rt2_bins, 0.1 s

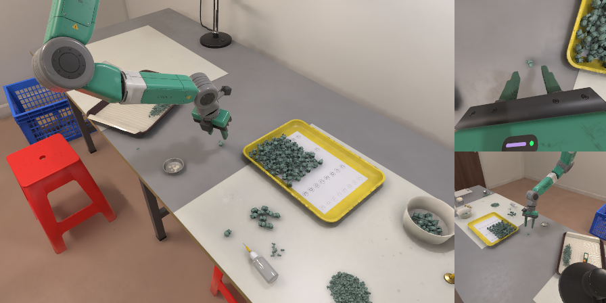R 144 -176 71, 32 13 -94, 39 -92 1, 45. Camera -353 -836 777, 46 56 -69, 77 -64 -1

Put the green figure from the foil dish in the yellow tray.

0 129 128 124 128 128 134 160
